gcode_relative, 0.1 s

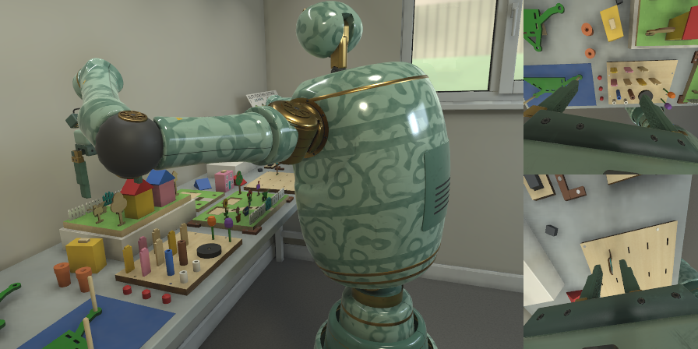R 611 -422 75, 0 1 -100, -97 -26 0, 31. L 404 439 207, 0 0 -100, 0 -100 0, 110. Base. Camera -338 862 420, 61 -75 -25, -79 -62 -5

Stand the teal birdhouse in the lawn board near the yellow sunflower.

T1 G91 G1 X-0.5 Y0.6 Z-4.9
